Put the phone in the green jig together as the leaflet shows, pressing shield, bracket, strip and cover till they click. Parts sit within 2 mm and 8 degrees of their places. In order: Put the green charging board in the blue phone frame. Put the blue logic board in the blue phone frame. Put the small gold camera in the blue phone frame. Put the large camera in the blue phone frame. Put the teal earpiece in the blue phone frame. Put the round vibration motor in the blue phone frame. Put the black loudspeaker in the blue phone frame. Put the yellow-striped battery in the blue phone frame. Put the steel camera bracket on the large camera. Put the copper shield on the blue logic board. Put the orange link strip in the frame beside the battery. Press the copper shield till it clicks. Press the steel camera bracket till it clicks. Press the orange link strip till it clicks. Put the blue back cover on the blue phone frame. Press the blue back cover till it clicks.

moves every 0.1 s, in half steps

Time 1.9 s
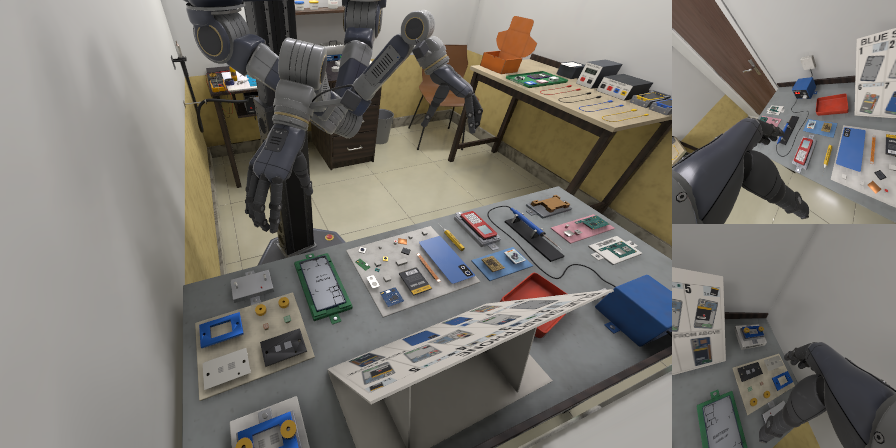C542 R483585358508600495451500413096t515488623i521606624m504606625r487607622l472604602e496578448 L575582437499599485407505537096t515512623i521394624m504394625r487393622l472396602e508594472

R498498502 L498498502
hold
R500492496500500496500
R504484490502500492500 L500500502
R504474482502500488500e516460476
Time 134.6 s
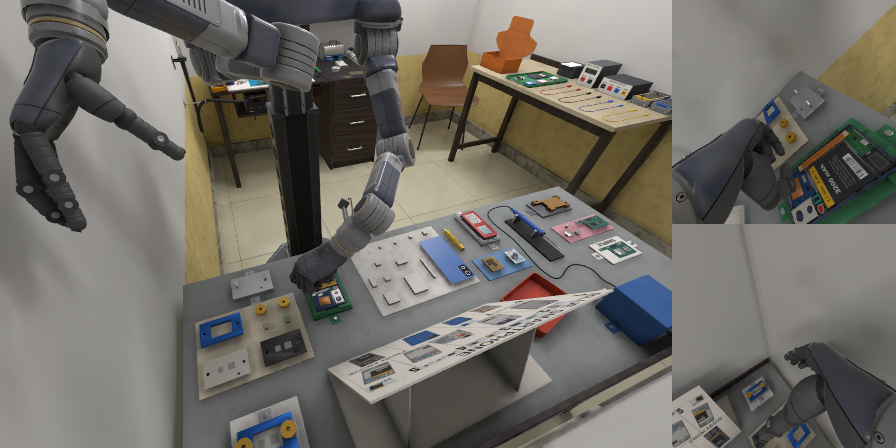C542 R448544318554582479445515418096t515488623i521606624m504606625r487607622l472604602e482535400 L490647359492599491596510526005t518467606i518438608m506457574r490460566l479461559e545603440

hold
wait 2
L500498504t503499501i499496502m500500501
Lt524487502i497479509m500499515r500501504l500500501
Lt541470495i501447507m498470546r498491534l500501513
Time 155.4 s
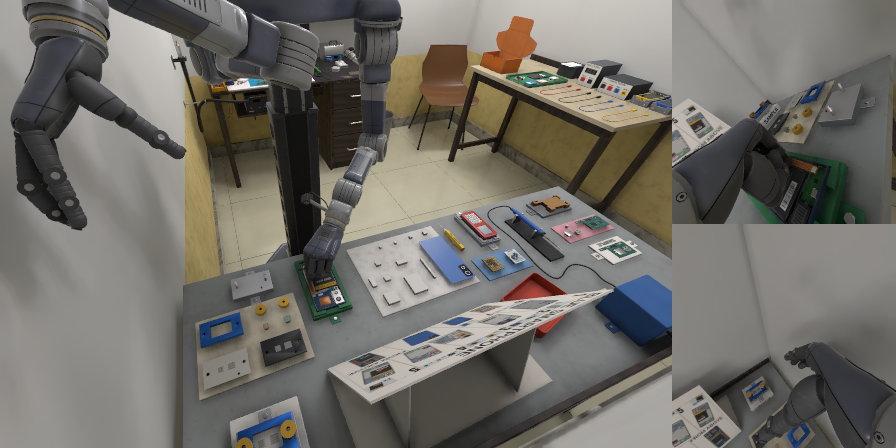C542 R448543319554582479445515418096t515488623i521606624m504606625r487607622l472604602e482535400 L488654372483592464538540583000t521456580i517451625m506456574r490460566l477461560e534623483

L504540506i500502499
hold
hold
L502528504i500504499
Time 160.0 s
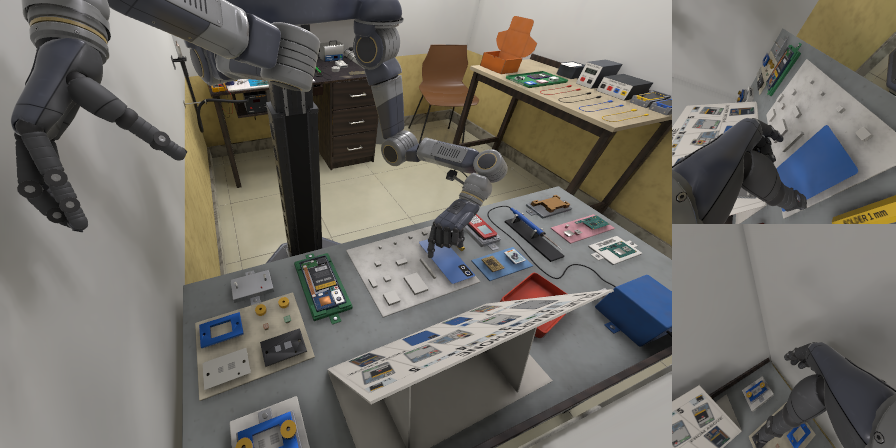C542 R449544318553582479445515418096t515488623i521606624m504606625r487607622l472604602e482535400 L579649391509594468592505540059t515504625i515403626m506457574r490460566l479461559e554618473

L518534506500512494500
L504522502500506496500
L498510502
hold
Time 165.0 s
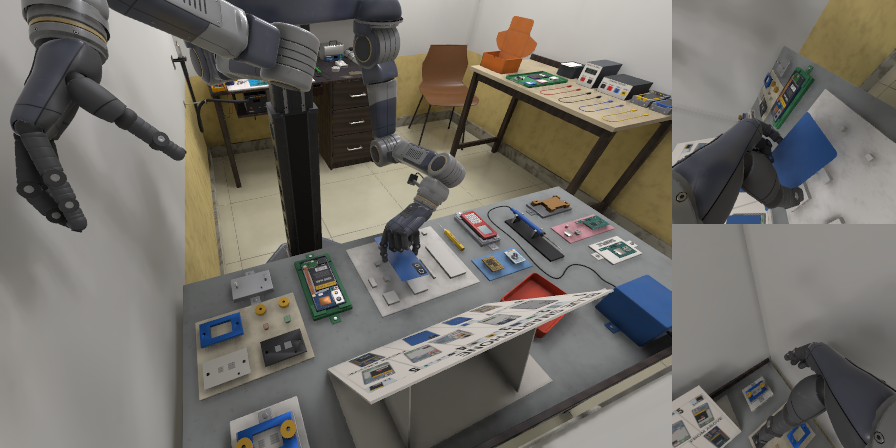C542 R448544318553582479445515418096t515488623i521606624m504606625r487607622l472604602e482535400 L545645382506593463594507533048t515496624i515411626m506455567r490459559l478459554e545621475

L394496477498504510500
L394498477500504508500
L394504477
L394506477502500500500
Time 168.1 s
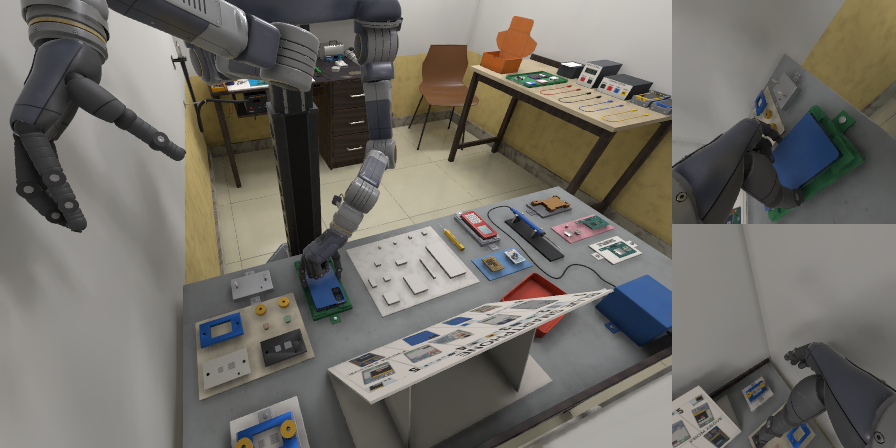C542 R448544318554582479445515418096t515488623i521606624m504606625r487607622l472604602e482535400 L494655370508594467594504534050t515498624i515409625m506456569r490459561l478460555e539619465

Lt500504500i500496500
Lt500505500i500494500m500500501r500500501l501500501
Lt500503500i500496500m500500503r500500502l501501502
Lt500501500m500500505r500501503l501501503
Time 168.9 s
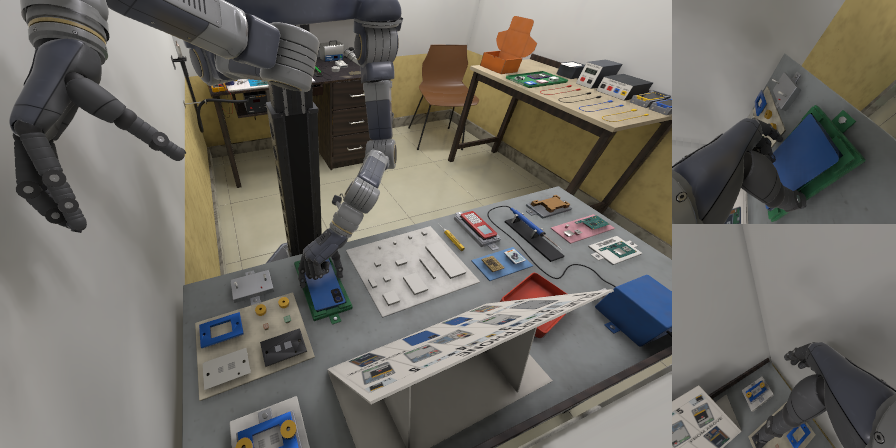C542 R448544318554582479445515418096t515488623i521606624m504606625r487607622l472604602e482535400 L494654371507594467594504534058t515503624i515404625m506457574r491460565l479461559e539619465

L500470502l500500501
L500460500500498500500
L500460502
L500468502
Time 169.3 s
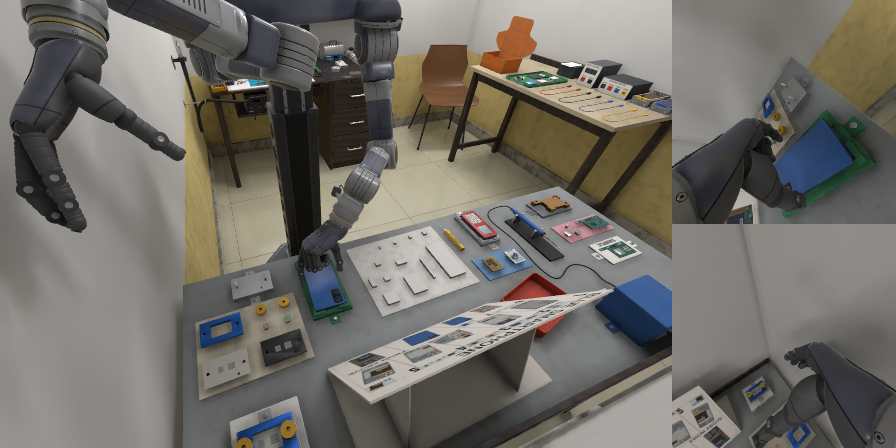C542 R448544318554582479445515418096t515488623i521606624m504606625r487607622l472604602e482535400 L494647370508594467594504534058t515503624i515404625m506457574r491460566l478461559e540619463

L500480502
hold
hold
hold
Lt505497501i500497500m500500501
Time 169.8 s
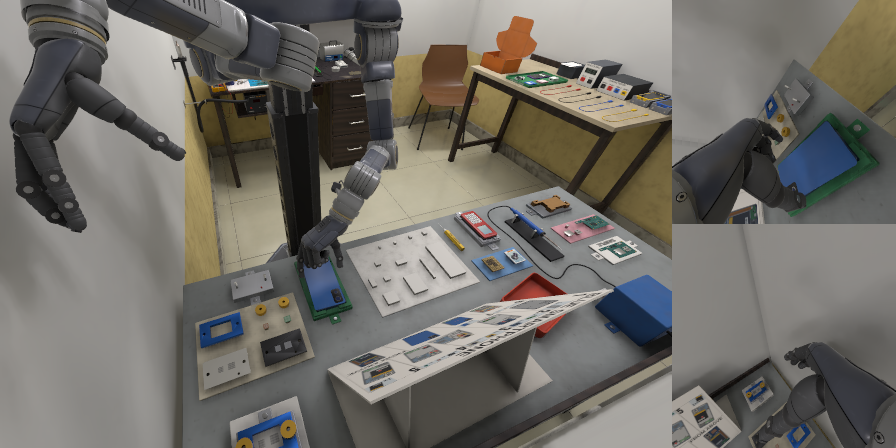C542 R448544318554582479445515418096t515488623i521606624m504606625r487607622l472604602e482535400 L494644370508594468594504535058t515503624i515404625m506457574r491460566l478461559e540618462

Lt533478500i502488497m499501515r500501504l500500501
Lt554451487i506469487m497472545r498492534l500501513
Lt552426468i509461477m497419545r494450554l493478540
Lt518418453i510466475m499398517r492406534l482435537
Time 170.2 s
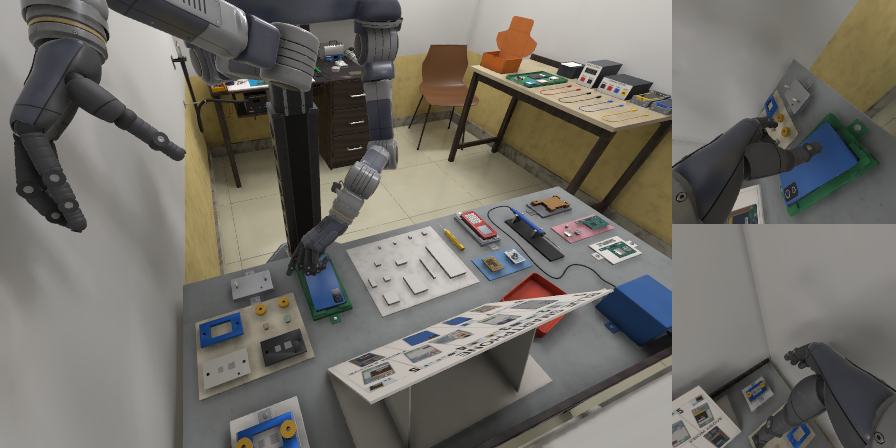C542 R448544318554582479445515418096t515488623i521606624m504606625r487607622l472604602e482535400 L494644370508594468594504535042t576447606i522369609m503410627r487438613l478455588e540618462

Lt487435460m501420488r494403499l482421515
Lt481465478l485436487
Lt491490494i500501502m500491493r500480486l495473484
Lt497507507i494520518m499520512r500504503
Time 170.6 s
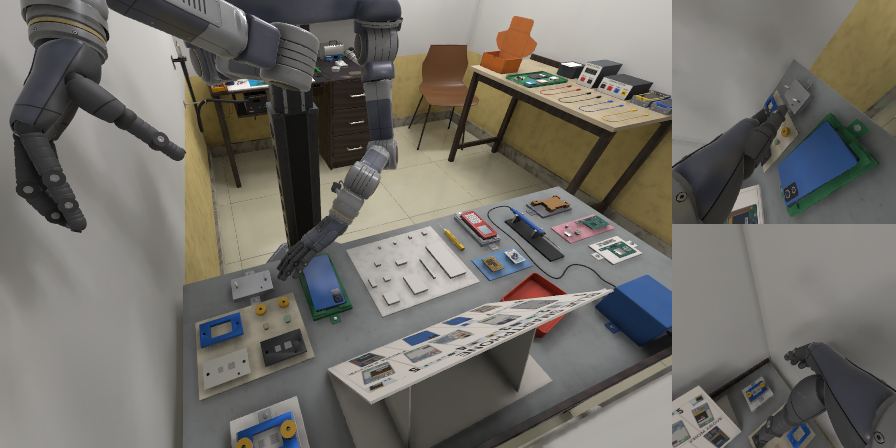C542 R448544318554582479445515418096t515488623i521606624m504606625r487607622l472604602e482535400 L494644370508594468594504534029t561399576i526358599m504353608r483357600l459380588e540618462

Lt493521513i490552530m499568515r502549521l502516510
Lt481534512i492581525m501597483r506591501l511558513
Lt470544501i497573510m503579455r507590463l517579484
Lt470538493i500544499m502538452r505555451l515561462
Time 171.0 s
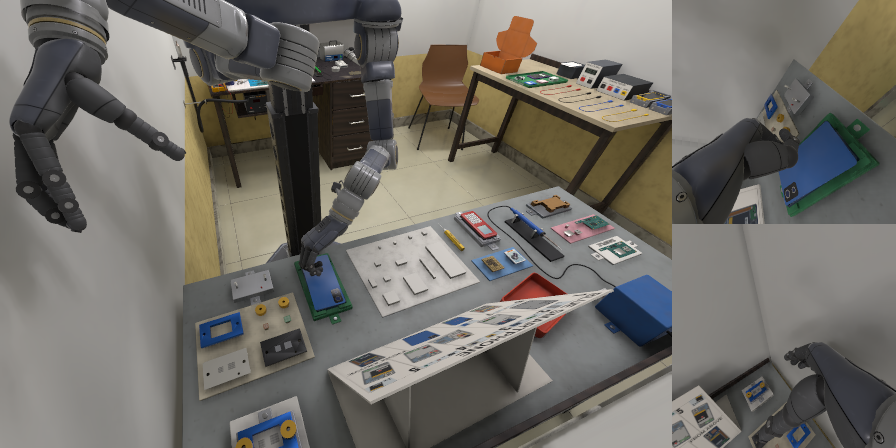C542 R448544318554582479445515418096t515488623i521606624m504606625r487607622l472604602e482535400 L494644370508594468594504535000t538437587i517442627m505454589r489455591l470451591e540618462

Lt481525493i500514497r502516466l510527463
Lt491511497i500503499l504503481
Lr500500494l501500494
L502498502502496502500t498501498i500501500r500499495l500500496
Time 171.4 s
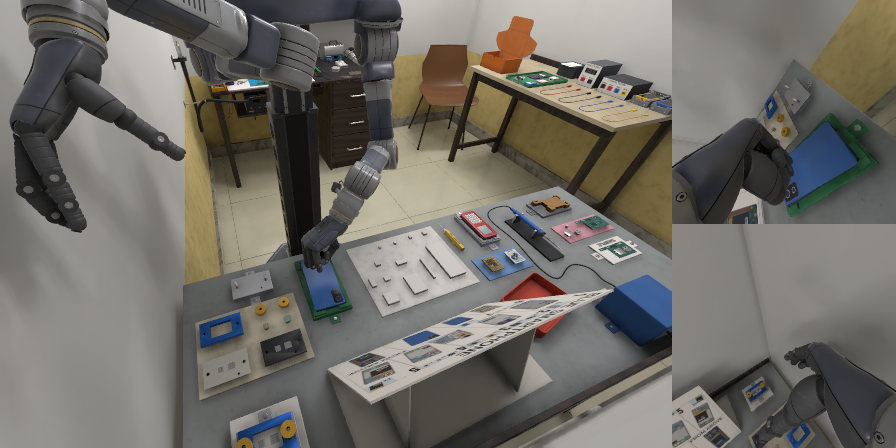C542 R448544318554582479445515418096t515488623i521606624m504606625r487607622l472604602e482535400 L494644370508594468594504535000t524455584i518451625m506456574r490460569l478461561e540618462

L504498504506488506500l500500498
L506498508510478510500t499501498i500501500
L506498510514472512500t498500498
L506496512514470512500t498500498
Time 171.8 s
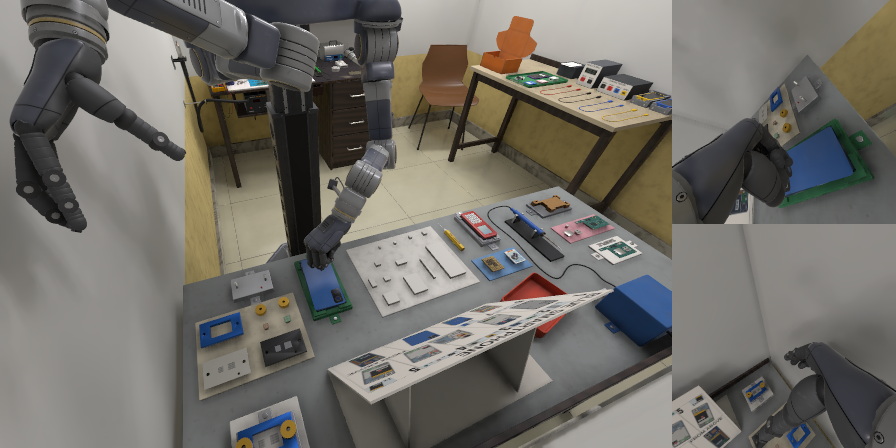C542 R448544318554582479445515418096t515488623i521606624m504606625r487607622l472604602e482535400 L495644372505597477586508551000t522456581i518453624m506456574r490460566l478461560e539619464

L508496514512468512500
L510496514512466510500
L510494514512466510500
L510496516510468510500
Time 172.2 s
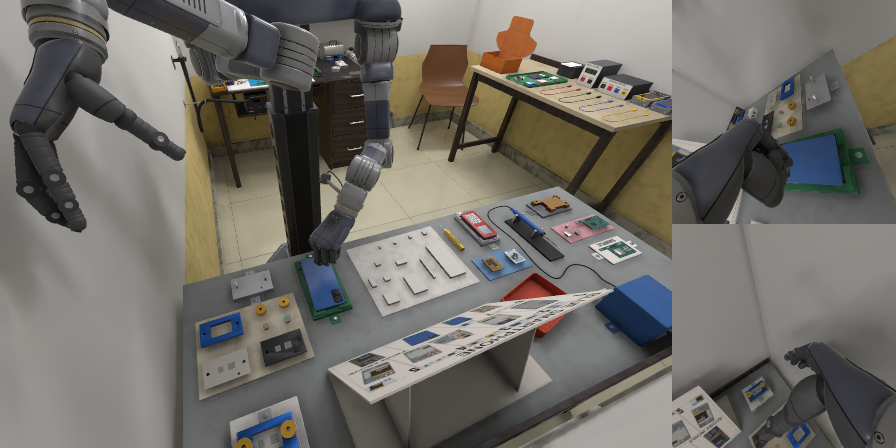C542 R448544318554582479445515418096t515488623i521606624m504606625r487607622l472604602e482535400 L497643375501599487569509572000t521456580i518453624m506456574r490460566l478461560e537620468

L510496516510466510500
L510496516510466508500
L510496516506464506500
L510498518502464504500
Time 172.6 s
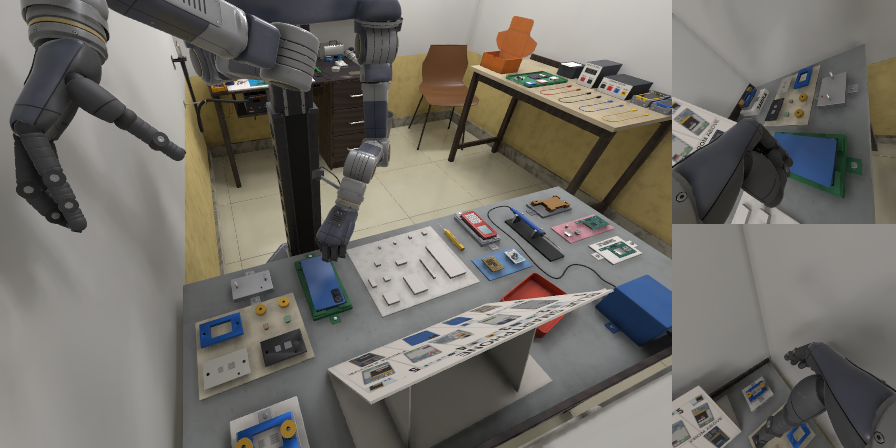C542 R448544318554582479445515418096t515488623i521606624m504606625r487607622l472604602e482535400 L499643379498600492546508588000t521456580i518453624m506456574r490460566l478461560e536622473

L510498518500464502500
L508500516498464500500
L506502516494464500500
L506506516490464500500
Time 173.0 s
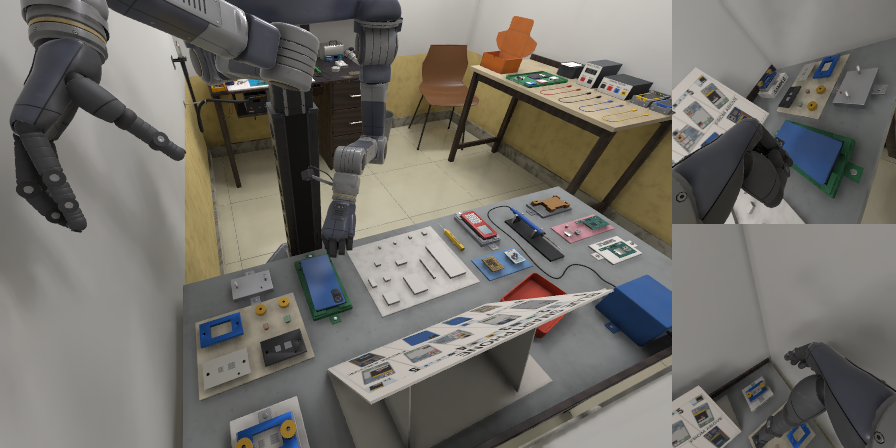C542 R448544318554582479445515418096t515488623i521606624m504606625r487607622l472604602e482535400 L501643382499599489520511597000t521456580i518453624m506456574r490460566l478461560e534623480

L506508516488466500500
L506508514486466500500
L504510514486466500500
L502514512484466500500
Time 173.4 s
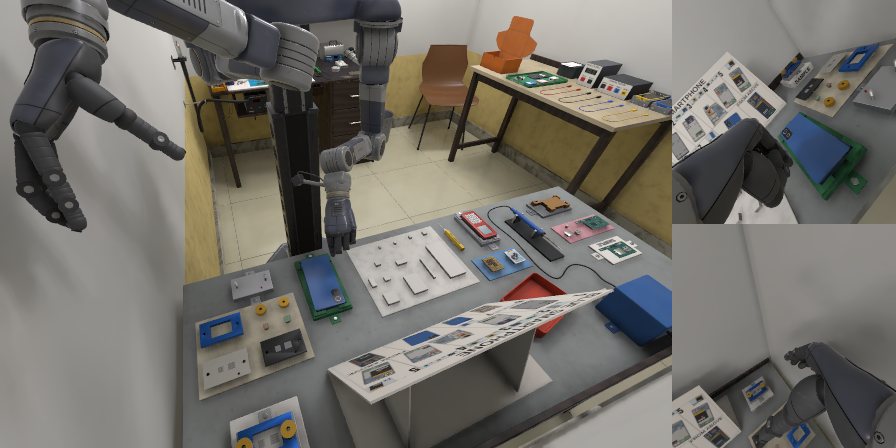C542 R448544318554582479445515418096t515488623i521606624m504606625r487607622l472604602e482535400 L502646385504598479494521598000t521456580i518453624m506456574r490460566l478461560e533624488

L502518510482466500500
L502520508482468498500
L502520506482470498500
L500522506484478500500
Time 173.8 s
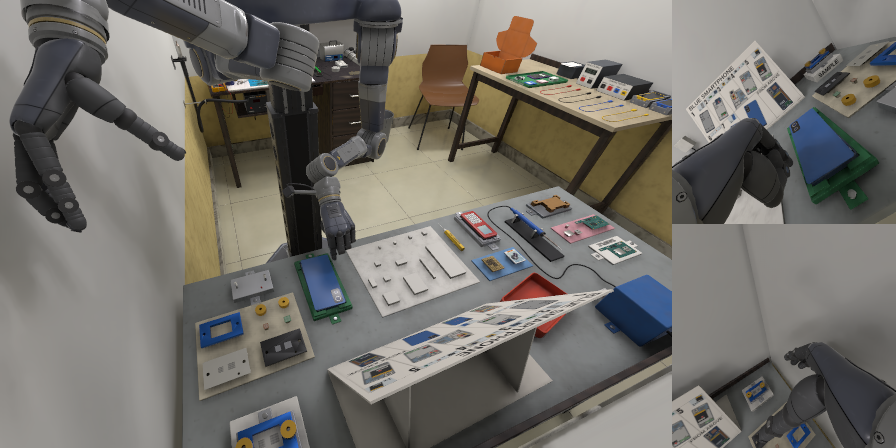C542 R448544318554582479445515418096t515488623i521606624m504606625r487607622l472604602e482535400 L503650385511594468472534590000t521456580i518453624m506456574r490460566l478461560e533624491

L498522504490486500500
L500520502
L502514502498498500500
L502510502
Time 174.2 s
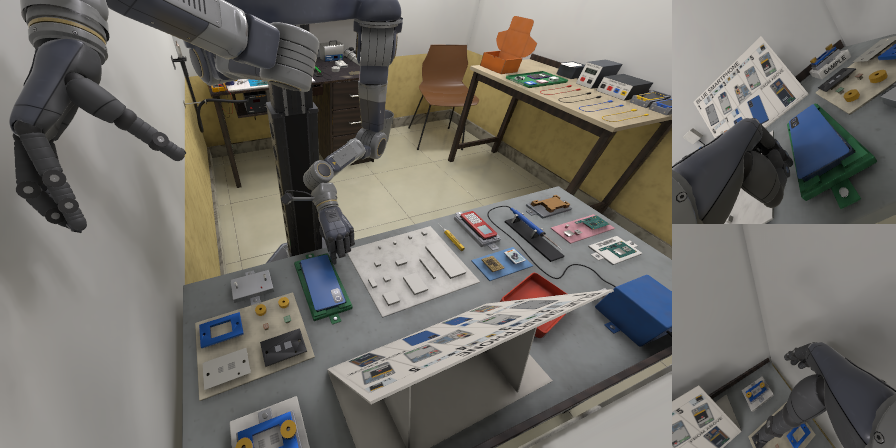C542 R448544318554582479445515418096t515488623i521606624m504606625r487607622l472604602e482535400 L503654386513593465469537587000t521456580i518453624m506456574r490460566l478461560e533624492

L500506502
L498502500
L496500500
L494498500
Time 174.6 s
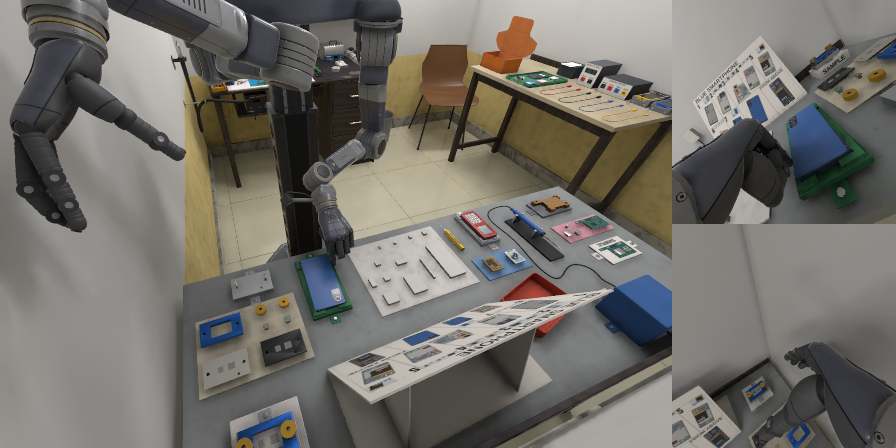C542 R448544318554582479445515418096t515488623i521606624m504606625r487607622l472604602e482535400 L502655385513593465468537587000t521456580i518453624m506456574r490460566l478461560e533624492

L494498500
L496500500
L496500502
hold
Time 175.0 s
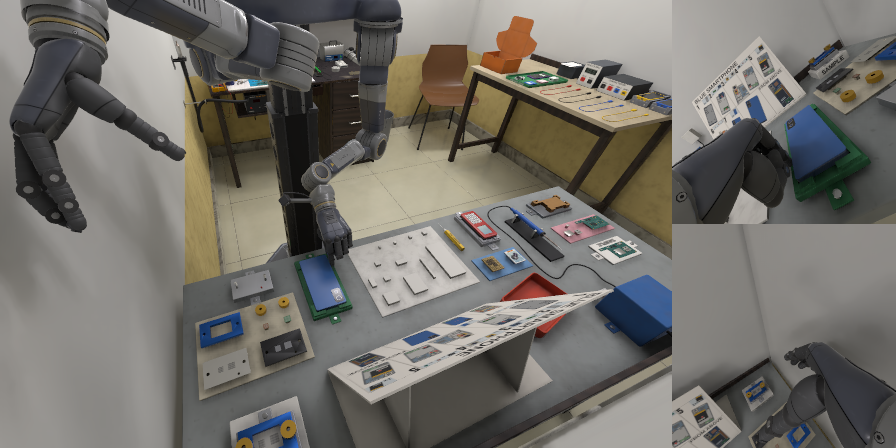C542 R448544318554582479445515418096t515488623i521606624m504606625r487607622l472604602e482535400 L501655385513593465469537587000t521456580i518453624m506456574r490460566l478461560e533624490

hold
hold
L504498502
L506490504
L504482504
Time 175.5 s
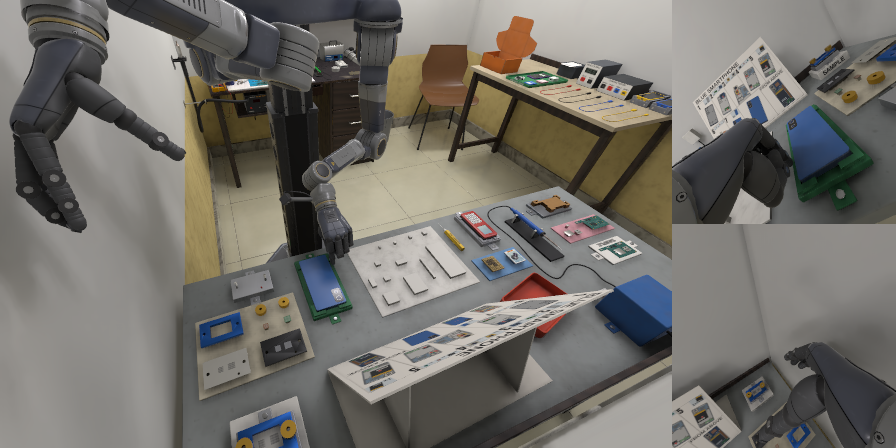C542 R448544318554582479445515418096t515488623i521606624m504606625r487607622l472604602e482535400 L502653385513593465469537587000t521456580i518453624m506456574r490460566l478461560e533624491

L502472502
L502462502
L502466502
L500482502
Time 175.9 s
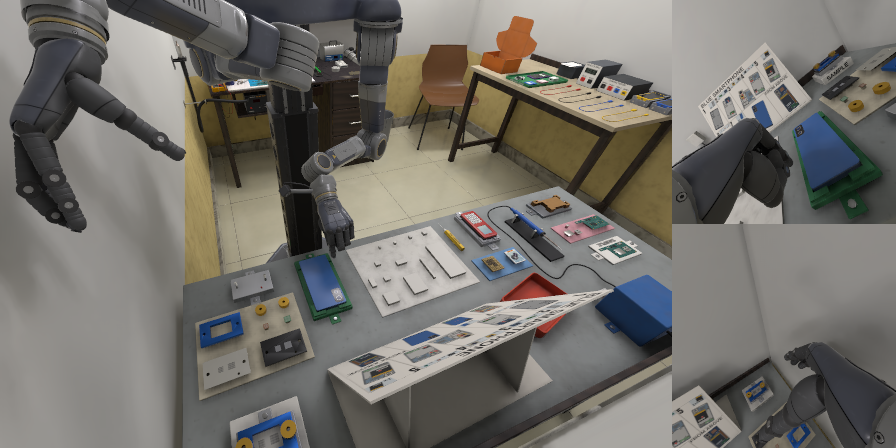C542 R448544318554582479445515418096t515488623i521606624m504606625r487607622l472604602e482535400 L502647385512593465469537587000t521456580i518453624m506456574r490460566l478461560e533624490

hold
hold
L500500502
L500496500504504500500
L500492498510510504500
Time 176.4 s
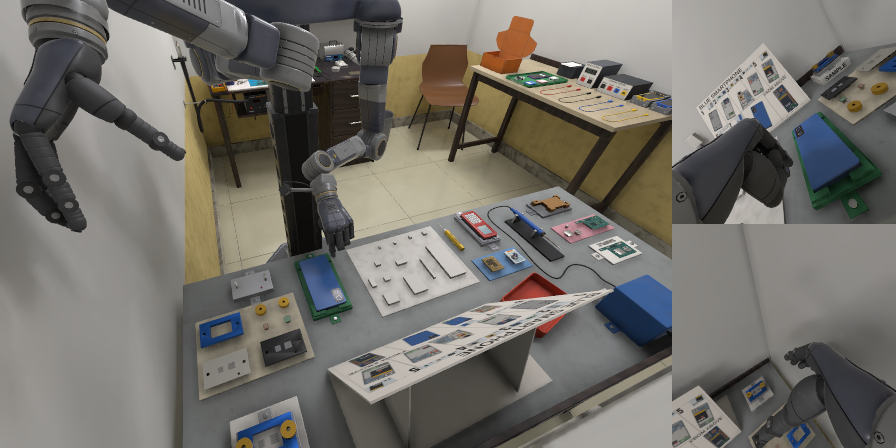C542 R448544318554582479445515418096t515488623i521606624m504606625r487607622l472604602e482535400 L502646385511594467471535589000t521456580i518453624m506456574r490460566l478461560e533624490

L502486496514518506500
L500484492520524506500
L496484486522528506500
L494486480524528504500
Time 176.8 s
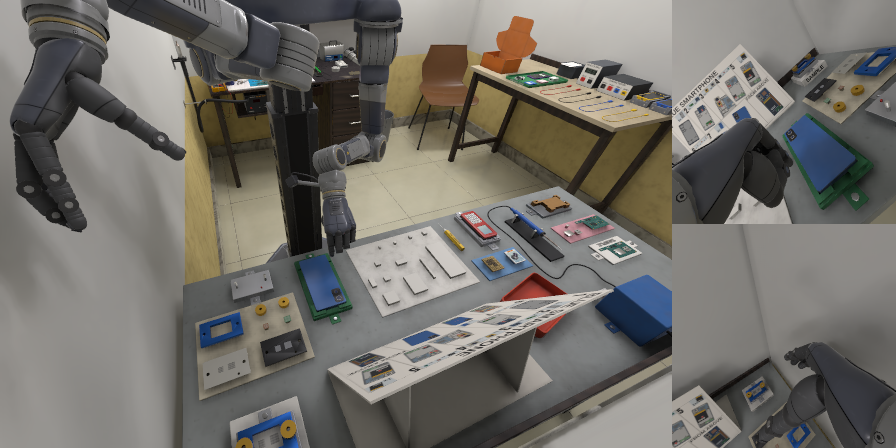C542 R448544318554582479445515418096t515488623i521606624m504606625r487607622l472604602e482535400 L501644383502598481487520597000t521456580i518453624m506456574r490460566l478461560e533624486

L490490478522528502500
L488494476520530502500
L488498474514532500500
L486500472502534498500
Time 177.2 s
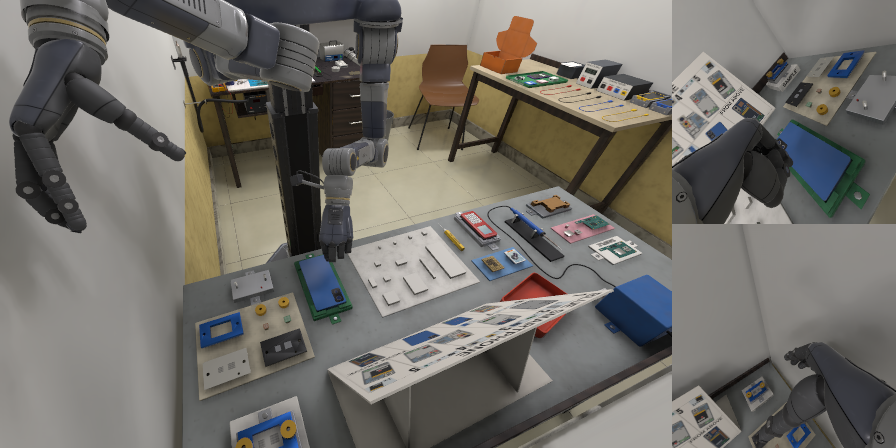C542 R448544318554582479445515418096t515488623i521606624m504606625r487607622l472604602e482535400 L499643377499600493510507599000t521456580i518453624m506456574r490460566l478461560e533622474

L486504474490532500500
L488510480480530504500
L492514486476528506500
L494518490476528508500
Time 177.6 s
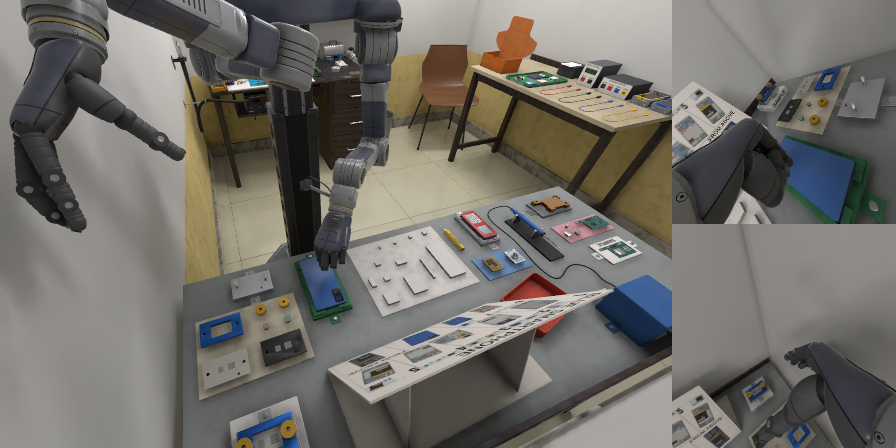C542 R448544318554582479445515418096t515488623i521606624m504606625r487607622l472604602e482535400 L496645372493598480532521592000t521456580i518453624m506456574r490460566l478461560e534622475

L496522492478528508500
L498524496480526510500
L500524498484520508500
L502522500488512506500
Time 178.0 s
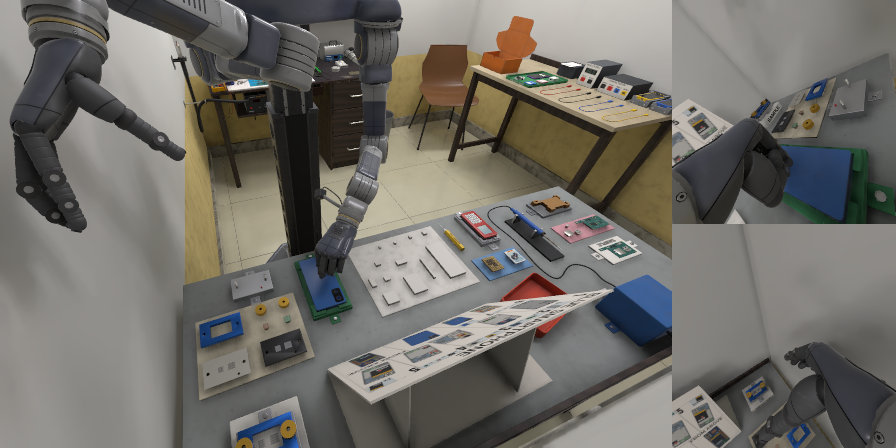C542 R448544318554582479445515418096t515488623i521606624m504606625r487607622l472604602e482535400 L495650370483593469545536582000t521456580i518453624m506456574r490460566l478461560e535623480

L500520502494506504500
L500514504
L500512504
L502512504
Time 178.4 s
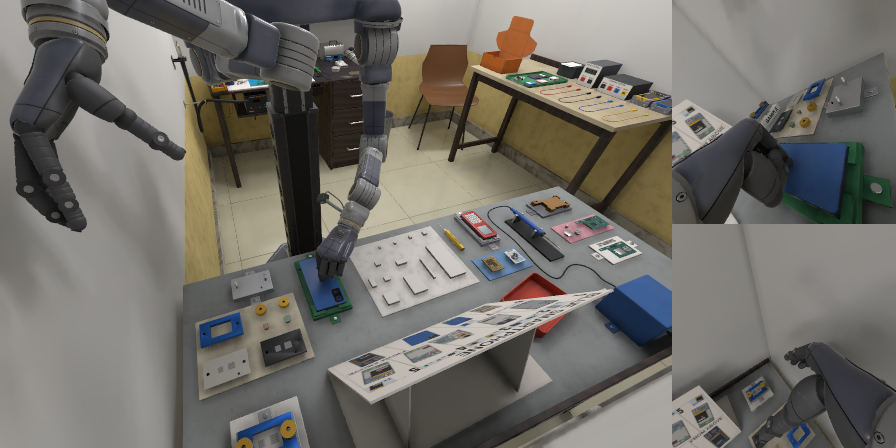C542 R448544318554582479445515418096t515488623i521606624m504606625r487607622l472604602e482535400 L495653370481592467546538580000t521456580i518453624m506456574r490460566l478461560e535623482

L502518504i499498501
L502526504
L502534506
L504538506
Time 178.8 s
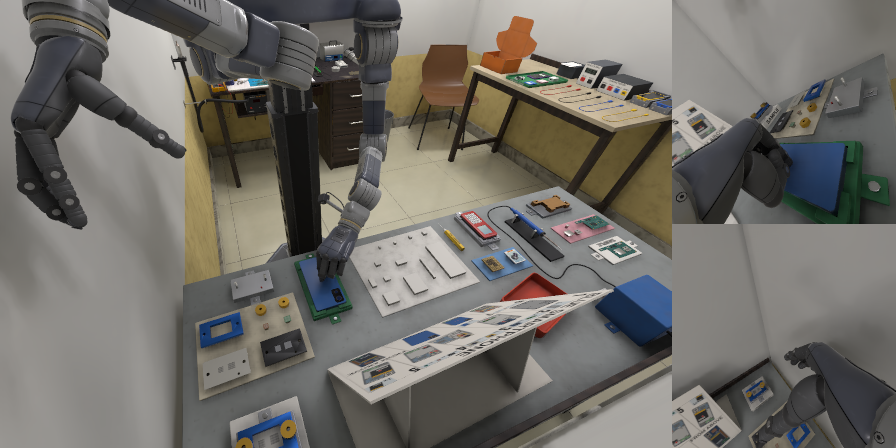C542 R448543319554582479445515418096t515488623i521606624m504606625r487607622l472604602e482535400 L496653370480592465546540580000t521456580i517452624m506456574r490460566l478461560e535623483

L504542504
hold
L502534502
L500524500
